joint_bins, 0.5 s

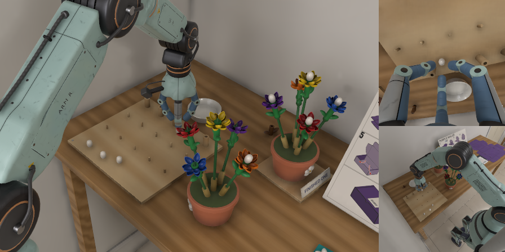R joints -18 43 80 -4 48 -24, 542 181 839, 1 0 -100, 71 70 1, 27, tips 0 -22 146, 19 11 146, -19 11 147. Torso joints 248. Base. Camera -164 -546 1658, 55 54 -64, 71 -71 2

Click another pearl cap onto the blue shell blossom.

128 135 127 128 122 128 33 128 131 129 124 126 129 132 126 128 128 128 128 128
